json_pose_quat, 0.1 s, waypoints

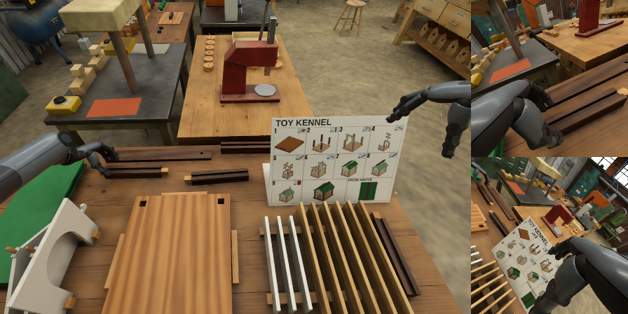R 473 -377 384, -1 0 -100, 91 42 0, 96, tips 17 -13 122, 29 106 123, 6 107 125, -18 107 121. L 650 452 66, 0 -33 -94, -100 -2 0, 50, tips 17 -14 124, 27 -80 125, 6 -80 125, -16 -81 121. Base. Head 0 49. Camera 128 0 699, 66 0 -75, 0 -100 0
{"right": {"position": [0.473, -0.377, 0.384], "rotation": [0.003, -0.537, -0.843, 0.000], "gripper": 0.096, "thumb": [0.017, -0.013, 0.122], "index": [0.029, 0.106, 0.123], "middle": [0.006, 0.107, 0.125], "ring": [-0.018, 0.107, 0.121]}, "left": {"position": [0.650, 0.452, 0.066], "rotation": [0.119, 0.702, -0.691, 0.121], "gripper": 0.050, "thumb": [0.017, -0.014, 0.124], "index": [0.027, -0.080, 0.125], "middle": [0.006, -0.080, 0.125], "ring": [-0.016, -0.081, 0.121]}, "base": [0.000, 0.000, 0.000], "head": [0.001, 0.848]}

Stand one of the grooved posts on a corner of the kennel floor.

{"right": {"position": [0.473, -0.377, 0.385], "rotation": [0.002, -0.538, -0.843, -0.002], "index": [0.029, 0.106, 0.124]}, "left": {"position": [0.650, 0.444, 0.039], "thumb": [0.017, -0.013, 0.124]}, "head": [-0.007, 0.848]}
